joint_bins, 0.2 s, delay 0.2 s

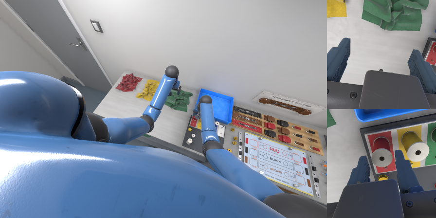R joints -15 22 66 0 -88 15, 551 -95 914, 0 -1 -100, 0 -100 1, 42. L joints -8 22 96 -2 -107 8, 588 148 1086, 20 0 -98, 0 -100 0, 94. Torso joints 845. Base. Camera 91 23 1752, 44 17 -88, 36 -93 0

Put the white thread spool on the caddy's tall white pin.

123 101 166 128 117 133 136 128 128 128 128 128 128 255 128 128 128 128
